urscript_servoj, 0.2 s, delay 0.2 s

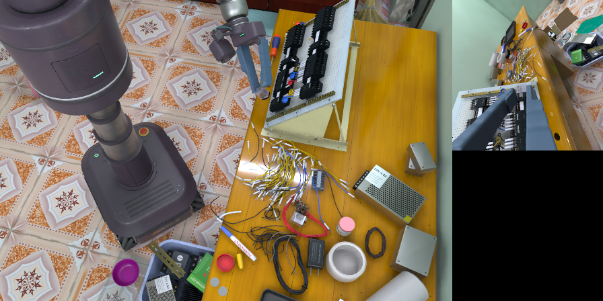R joints -56 32 -25 16 -55 25 35, 306 433 102, 82 -18 -54, -55 -51 -67, 26. Torso joints 375. Camera 926 -5 1076, -43 22 -87, 51 86 -4
servoj([-0.9766, 0.5666, -0.4430, 0.2749, -0.9636, 0.4292, 0.6111])
rq_move(198)
set_torso([0.375])

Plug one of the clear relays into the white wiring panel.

servoj([-0.9752, 0.5689, -0.4371, 0.2712, -0.9766, 0.4307, 0.6032])
rq_move(254)
